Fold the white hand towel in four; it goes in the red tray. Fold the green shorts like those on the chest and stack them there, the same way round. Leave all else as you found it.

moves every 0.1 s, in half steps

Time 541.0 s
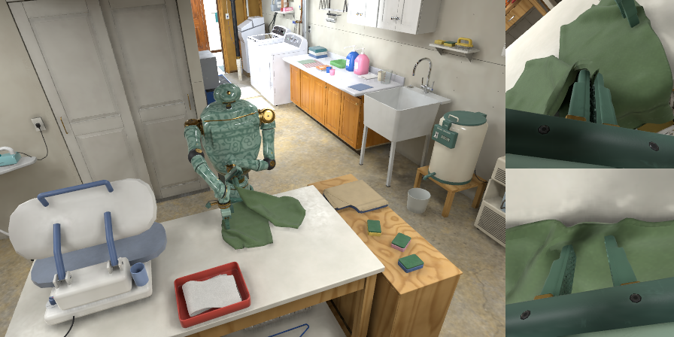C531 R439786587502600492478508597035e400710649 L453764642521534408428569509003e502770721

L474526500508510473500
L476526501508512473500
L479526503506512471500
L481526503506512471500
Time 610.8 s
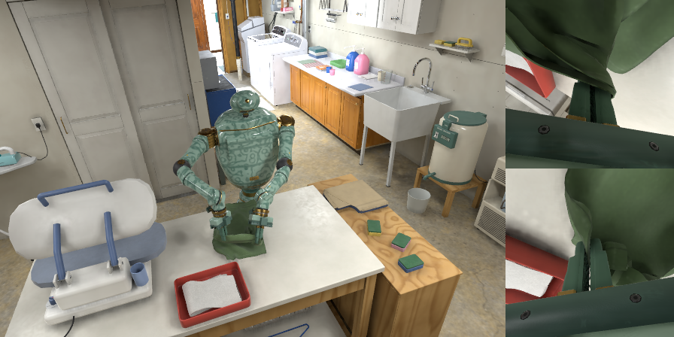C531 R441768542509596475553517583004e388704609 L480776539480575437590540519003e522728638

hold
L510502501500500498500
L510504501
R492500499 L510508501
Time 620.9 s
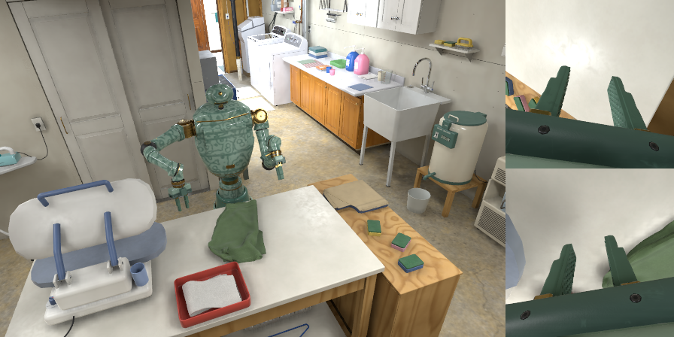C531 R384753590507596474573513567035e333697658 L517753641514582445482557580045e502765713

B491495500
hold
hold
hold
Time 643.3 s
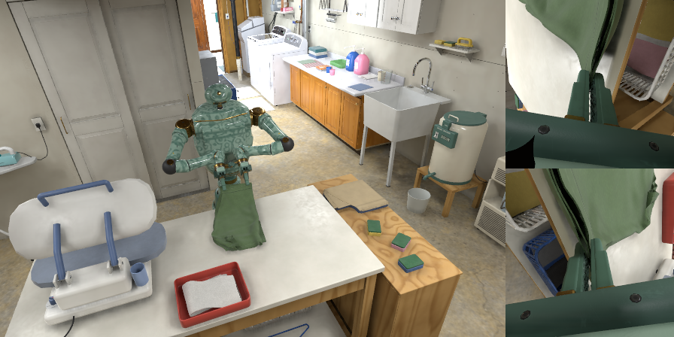C531 R433765644517566427515425436005e359724654 L467767655516566427485575565004e530720690

R492460515512502504500 L492460517512500502500e496460485
R494458515514500502500 L493458517512500502500
R494458513514500502500 L494458515512500502500
R492458513512500504500 L492458515512500502500
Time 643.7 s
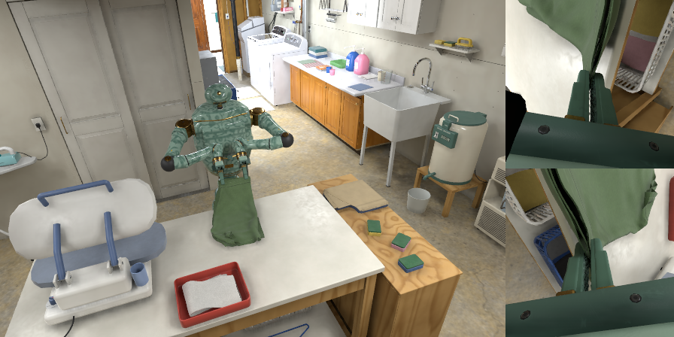C531 R432757647515573433516432429005e358718652 L465758658514573433484569571004e529712688

R492460511512500504500 L492460515514498502500
R494458511512500504500 L494458515514498502500
R494456511512502504500 L494458513512500502500
R492456513512502504500 L494458513512500504500
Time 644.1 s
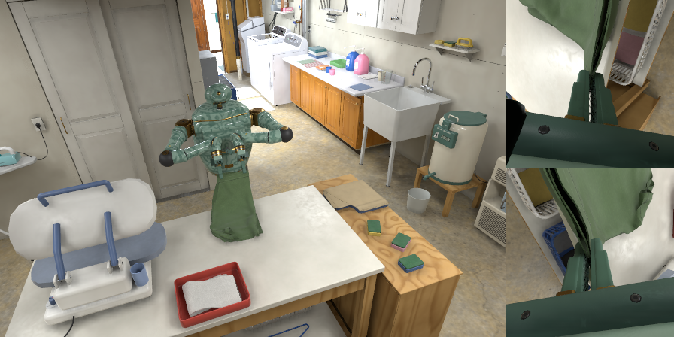C531 R430748649513578439517438424005e359708650 L464749661513579440483562577004e528702686

R492458511512500502500 L494458511512500504500
R492458511512500502500 L494456511512500502500
R495456509512500504500 L494456511510500501500e496462501
R495454509512500504500 L494456511512500502500e498466502
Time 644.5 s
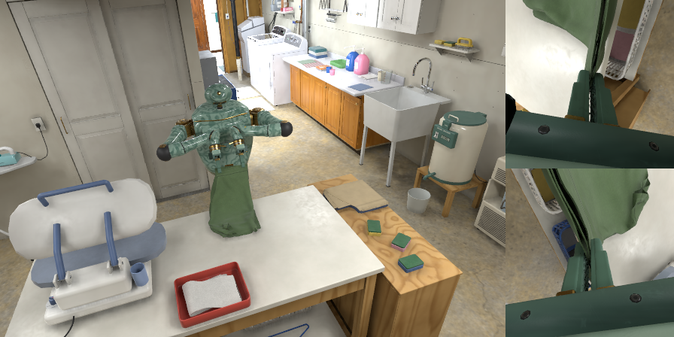C531 R429739652512583446518445419005e358698650 L463740663511583446482555581004e528693686

R495462509510500503500 L497462508510500501500
R495472505508500503500 L497472506508498501500
R497482504 L497482504
L498492502502500500500
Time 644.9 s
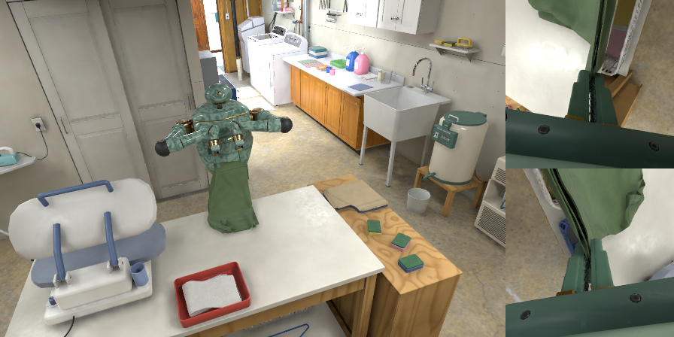C531 R428733653511586451519450416005e357692650 L462734664511586451481550584004e528687687

R500496502 L500498502
hold
hold
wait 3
R497494504502500500500 L499494504
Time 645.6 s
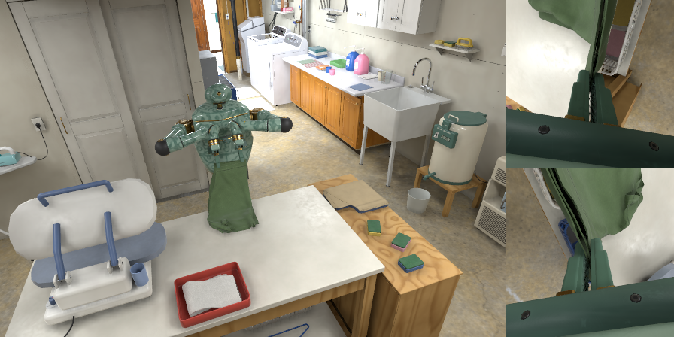C531 R428732653511586451519450416005e357692650 L462734665511587451481550585004e528687687

R497488508 L499488508
R496480512502502500500 L498480512502500500500
R496474514502502500500 L498476516
R496472516504500501500 L497474518504498501500
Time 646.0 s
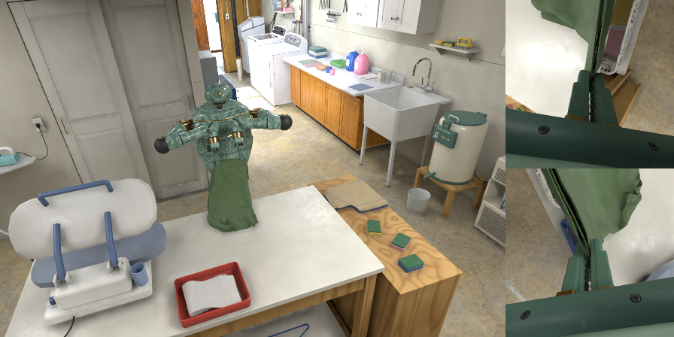C531 R428729655511587452519451415005e357687650 L461730666510587452481549585004e528683687

R496474516504500501500e501478504 L495474518
R494474515504500501500e497480504 L495474518502500498500
R494474515e497474506 L497474518502500498500
R496476514e501474506 L498478514
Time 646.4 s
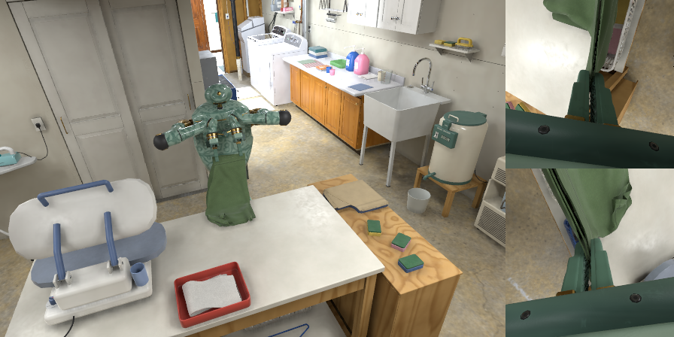C531 R427723658511588454519453414005e356683651 L460725670510588453481548586004e527676688

R497482510502502500500 L499484510502500500500
hold
L502498502
R500498500
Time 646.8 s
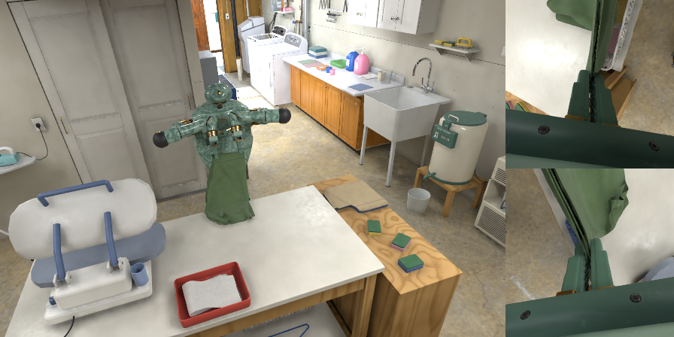C531 R427721659511588455519453414005e356680652 L460723671510588454481547586004e527674689

hold
hold
hold
hold
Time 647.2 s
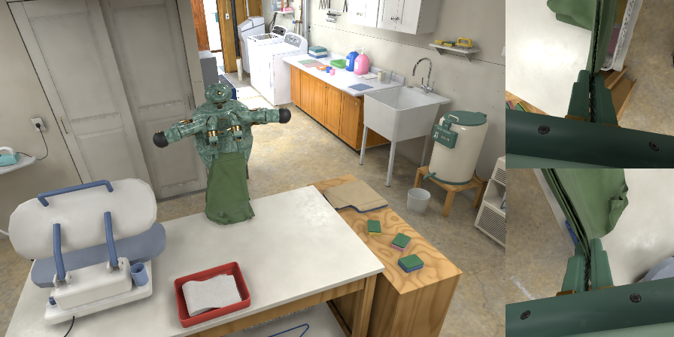C531 R427721659511588455519453414005e357680652 L460723671510588454481547586004e527674689

R500506498502500502500 L500506498502498500500
R501512496504500503500 L501512494504498501500
R503520490504498503500 L502520488506500501500
R504524488506498503500 L502524484508500501500e505534493
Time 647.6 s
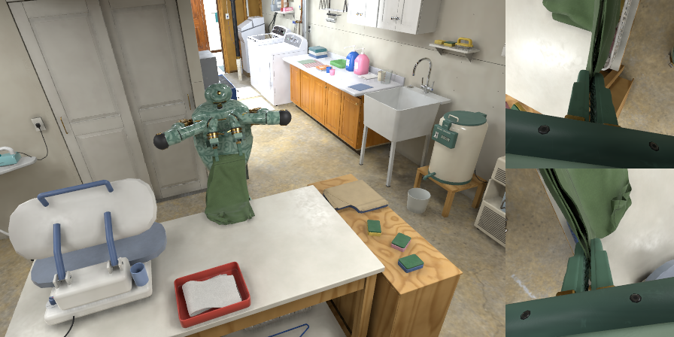C531 R427724658510589456520455413005e357683651 L460725670510589456480545587004e527677688

R503522490 L502522488e505532493
R503514494504500501500 L501516492504500501500e503526494
R500506498 L501506496
R500502502
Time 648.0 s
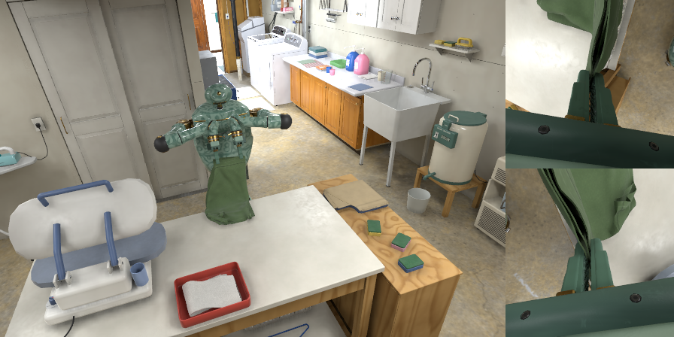C531 R428727656509591459520458412005e357687650 L461729667510591459480542589004e528682687

L500500502
hold
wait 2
B502500500
B506500500
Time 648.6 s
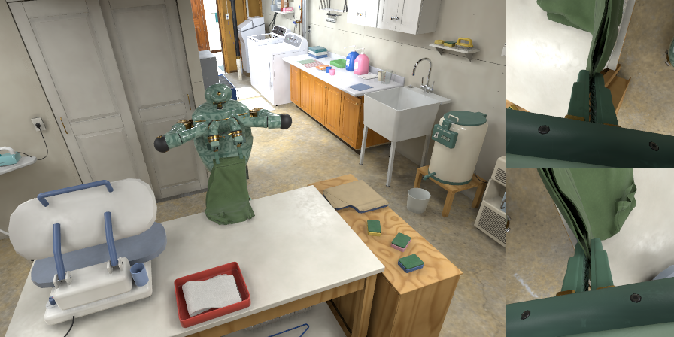C531 R428727657509591459520458412005e357687650 L461729668510591459480542588004e528682687

B511500500
B515500500
B518500500
B521500500
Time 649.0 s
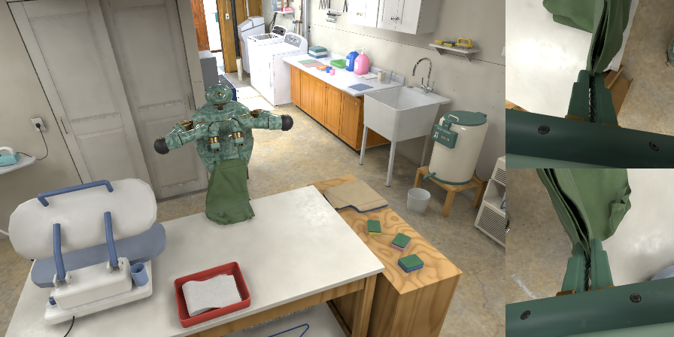C531 R429727651509591459520458412005e358687644 L462729661510591459480542588004e529682681

B524500499
R500498500 B526500499
B526500500
B526500500
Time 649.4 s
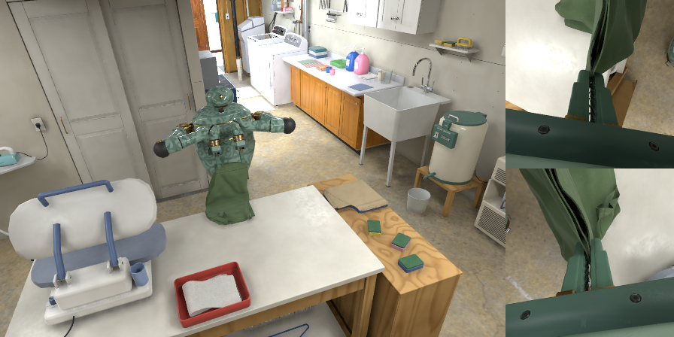C531 R431727640509591459520458412005e360687634 L464729651510591459480542589004e531682671

B525500500
B524500499
B521500499
B517500500
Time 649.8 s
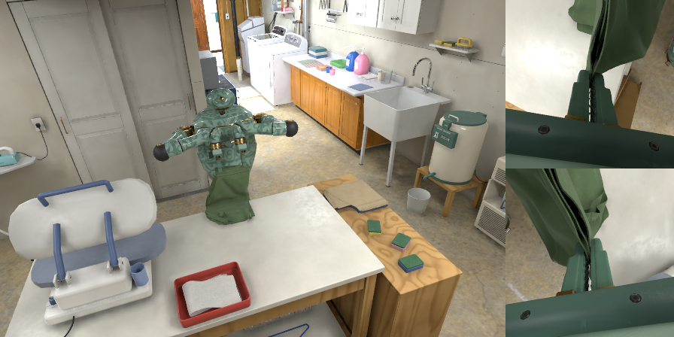C531 R433727630509591459520458412005e362687625 L466729641509591459480542589004e533682661

B513500500
B510500500
hold
hold
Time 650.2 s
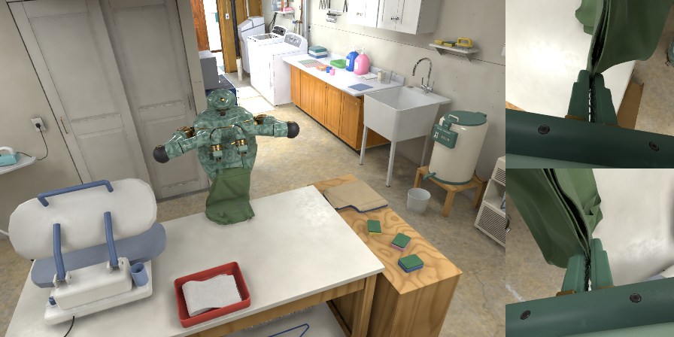C531 R434727626509591459520458412005e363687620 L467729637509591459480542589004e534682657

hold
hold
hold
hold
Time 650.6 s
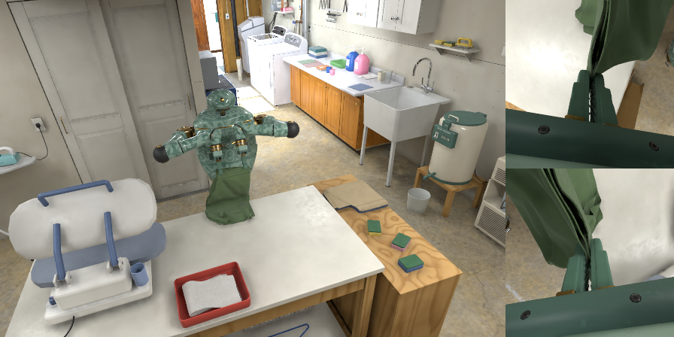C531 R434727626509591459520458412005e363687620 L467729637509591459480542589004e534682657

hold
hold
hold
hold
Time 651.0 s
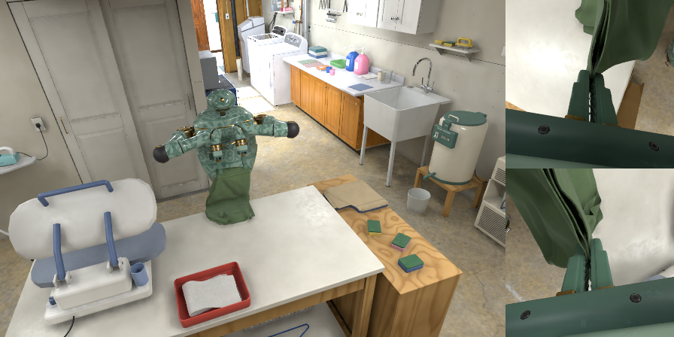C531 R434727626509591459520458412005e363687620 L467729637509591459480542589004e534682657

hold
hold
hold
hold
R501504494502500500500 L501504494502500500500
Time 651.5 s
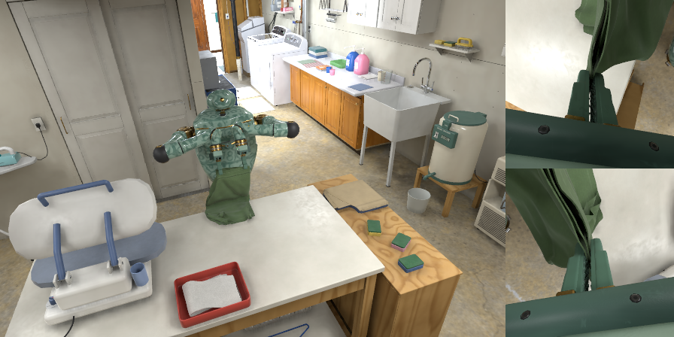C531 R434727626509591459520458412005e363687620 L467729637509591459480542589004e534682657

R502512486504500501500 L504512486504500501500
R505520479508500501500 L505520479508500501500
R506524473510500501500 L506524473510500503500
R506526471510500503500 L506524471510500503500
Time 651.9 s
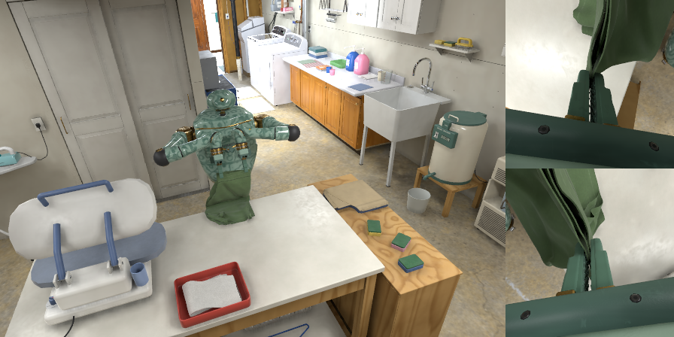C531 R435731622508593463520462410005e363692620 L468733633509593464480537591004e536688656

R506528471510500503500 L506526471510500503500
R508528473510500501500 L506528473510500503500
R506528473510500501500 L506528473510500503500
R506528473510500501500 L504528472510500501500
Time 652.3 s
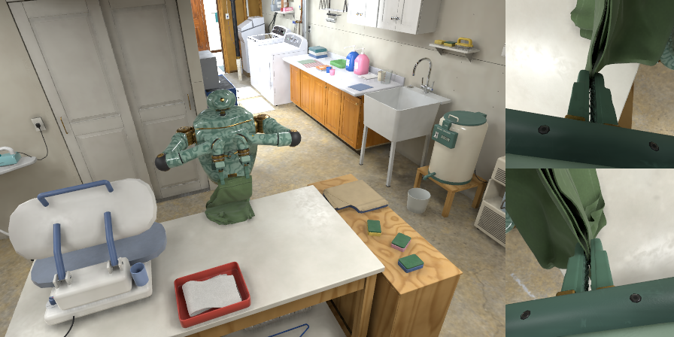C531 R437737615506595471521470407005e363699620 L470739627506596471479530593004e537696656

R506530473510500501500e506538501 L504528472508500501500e496540497
R506530475510500501500e508538501 L506528475508500503500
R506530475510500503500 L506530475510500503500
R505530477510500503500 L506530473510500503500
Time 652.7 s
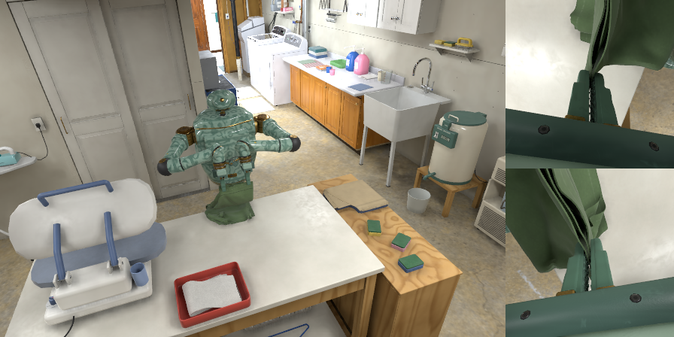C531 R438743610505597477521477405005e365707620 L471745621505597477478524595004e536704656

R505532477510500501500 L506530475510500501500
R505532477510500501500 L505532477510500501500
R505532477510500501500 L505532477510500503500
R505532477510500501500 L506532475510500503500
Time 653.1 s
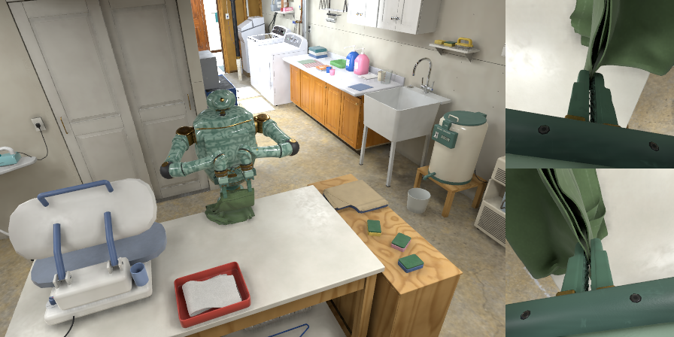C531 R439751604503599486522485404005e367712620 L472753615503599486478515597004e534710655

R505532477510502503500 L506532475510500503500
R505532477510500503500 L503530476508500503500
R505532477510500501500 L505530477510500501500
R505532477510500501500 L505530477510500501500
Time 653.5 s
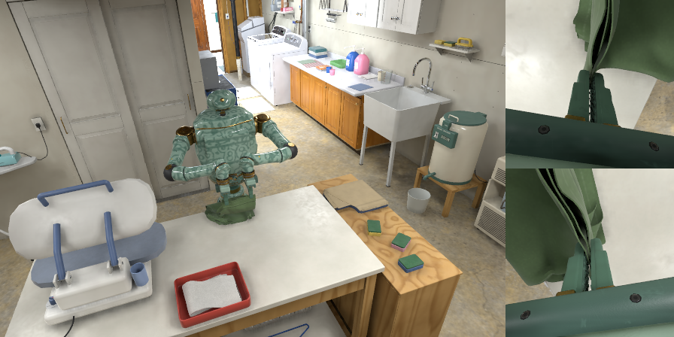C531 R441758599501600493522493403005e371717621 L473760610502600493478507597004e531715655

R505532477512500502500e523524505 L505532477510500503500
R505530477512500504500e525522506 L505530477510500503500
R505532479512500504500 L505530477512500504500
R505532477512500504500 L504530474512500504500
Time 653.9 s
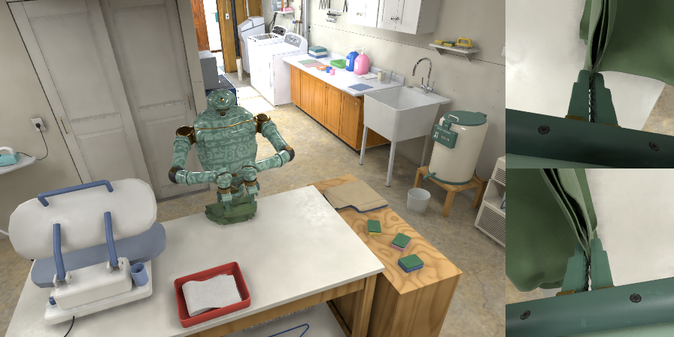C531 R442764594499600501522501402005e377721621 L475766605500600501478499598004e526719654

R503530478512500502500 L503530476512500502500
R503524482510500501500 L503524480510500501500
R504516488506500501500 L502516486506500501500
R503506494
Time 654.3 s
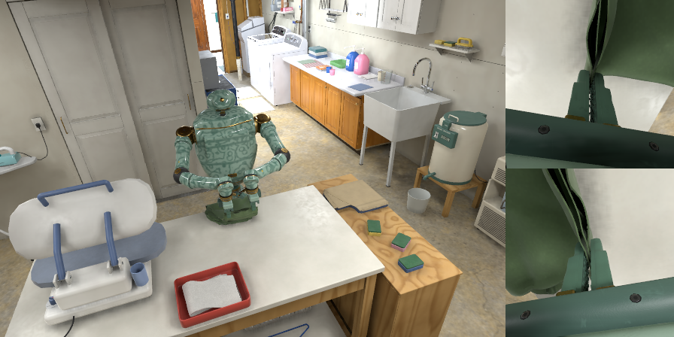C531 R443771589498599510522510403005e382723622 L476772600498599510478490597004e520720652

L500502500
hold
L500498502502500502500
hold
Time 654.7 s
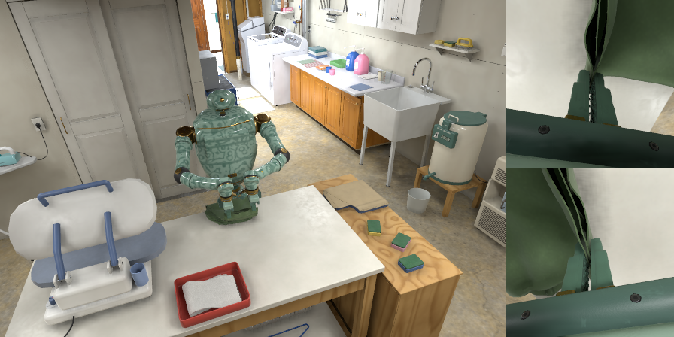C531 R443771589498600510522510403005e383723622 L476773600498599510478490597004e520721652

R500500502502500500500
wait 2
R500498500
hold
L500500500
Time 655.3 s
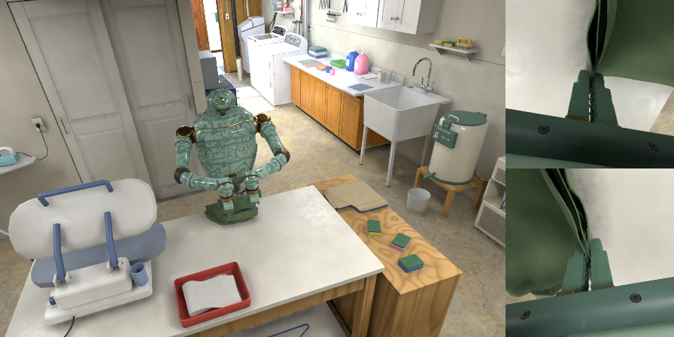C531 R443771589498599510522511403005e383723622 L476773600497599510478489597004e520721652

R500502500502500500500 L500502498502500500500
R501506496504500503500 L501506496504500501500
R501510492508500503500 L501510492508500501500
R501514490510500503500 L502514488510498501500
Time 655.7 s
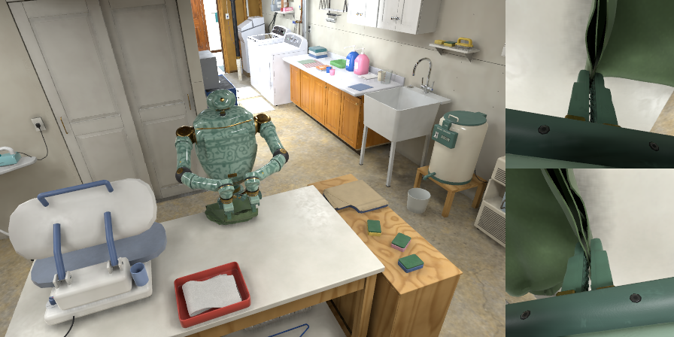C531 R443773588497599513522514403005e386723622 L476774599497599514479486597004e518721651

R504516488510502501500 L502516486510500501500
R502514488510502501500 L504516488508500501500
R502514488510500503500 L504514488508500501500
R503514490510500503500 L502514488508500501500
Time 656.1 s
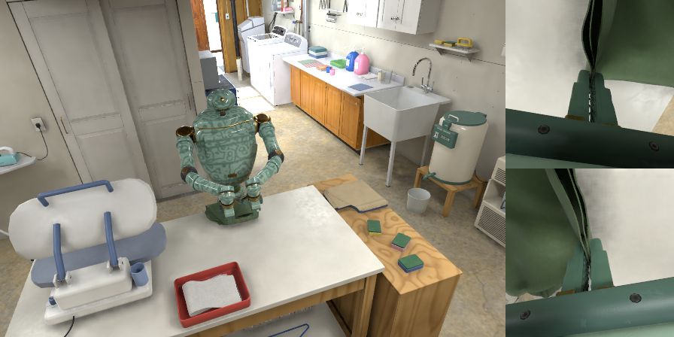C531 R444776585496598520521521404005e394722623 L476777596496598520478480595004e511720650

R503512492506500503500 L501512490508500501500
R501508494504500501500 L501508494
R500504498502500500500 L500502498502500500500
hold
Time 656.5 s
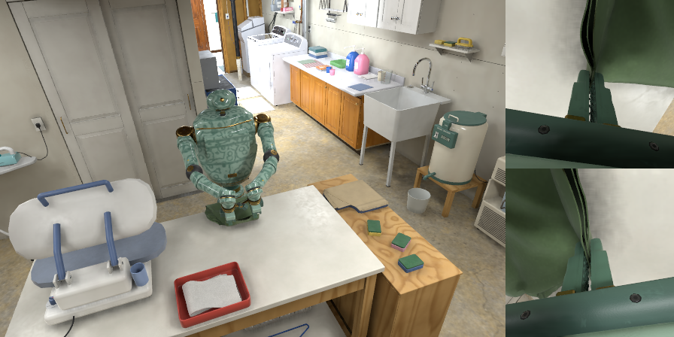C531 R444778584494597525521526406005e399721624 L477780594495597525479475594004e505720648

R500498500
hold
R500498500500500500540 L500500500500500500540
R501498496496500499540 L501500496496500499540
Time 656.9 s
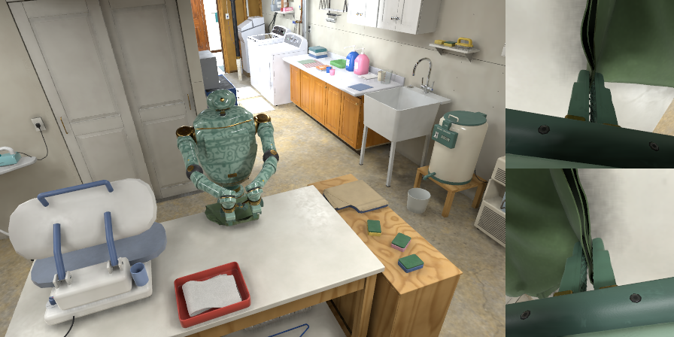C531 R444778583494597525521525405023e400721624 L477780594495597525479475594019e504719648

R501498490492500499540 L502498488492500499540
R503500482488500496521 L505498482488500498526
R505498477486498496500 L505496477486500498500
R506498475484498496500 L506498475484500498500
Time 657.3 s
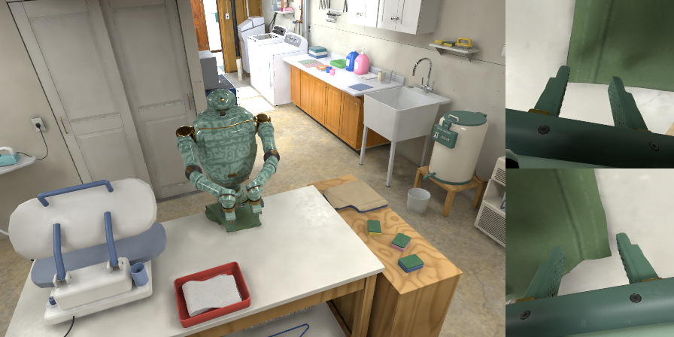C531 R445778580496598517522518404060e398721624 L478780591496598518478482596046e505719648

R506498475484500496500 L506498475482500497500
R503500478486500496500 L505500480486498498500
R504498484490500499500 L502498486490498499500
R503498492494500499500 L501498492
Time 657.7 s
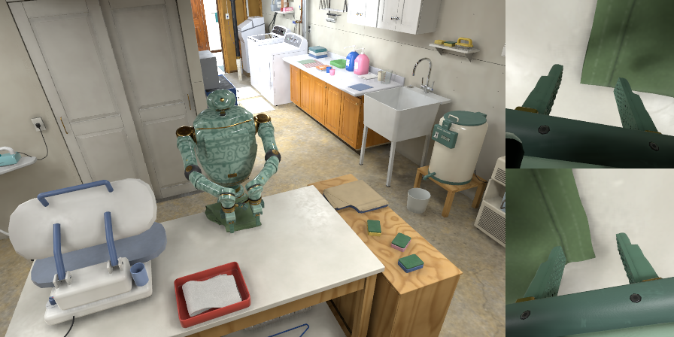C531 R446778575498600508522508403060e397721624 L479780586498600507477492597060e507720649

hold
hold
hold
R498484502494500499500 L499482504494502497500
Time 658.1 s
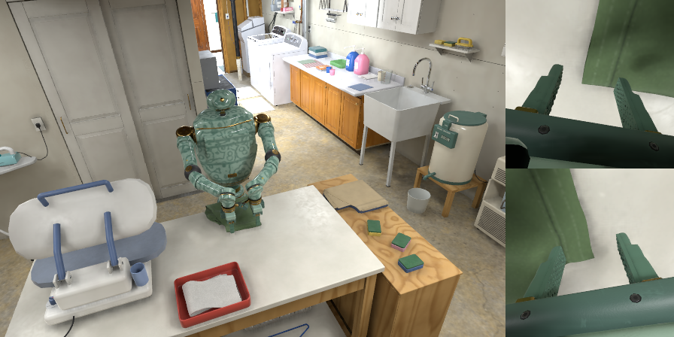C531 R446778575498600507522507403060e397721624 L479780586498600507477493597060e507719649

R497466504486500496500 L501466506486502496500
R494452513479500493500 L502452514479502493500
R491448523473500492500 L502450527473500492500
R485454536469500494500 L508454544469500492500
